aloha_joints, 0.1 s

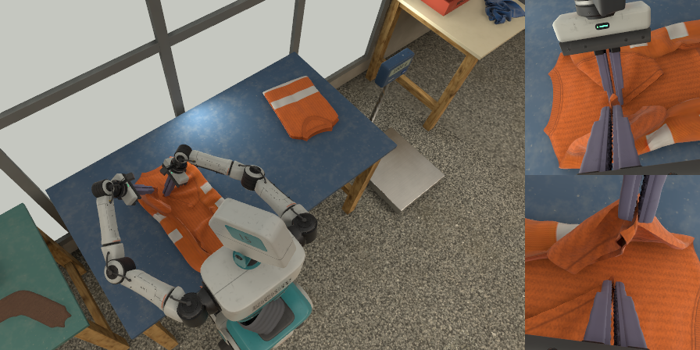R joints 79 2 -66 45 -96 79 -53, 613 58 47, 5 46 -89, 100 1 6, 5. L joints 79 28 -54 60 -85 91 -61, 611 121 147, 6 -59 -81, -100 -1 -7, 3. Torso joints 273. Base. Camera -280 251 1684, 38 -32 -87, -60 -80 3
[1.379, 0.487, -0.935, 1.048, -1.481, 1.583, -1.058, 0.03, 1.371, 0.029, -1.148, 0.777, -1.670, 1.370, -0.930, 0.04, 0.273, 0.000, 0.000, 0.000]

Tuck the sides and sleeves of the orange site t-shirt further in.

[1.379, 0.487, -0.935, 1.048, -1.481, 1.583, -1.057, 0.00, 1.357, 0.025, -1.147, 0.777, -1.673, 1.343, -0.938, 0.05, 0.273, 0.000, 0.000, 0.000]
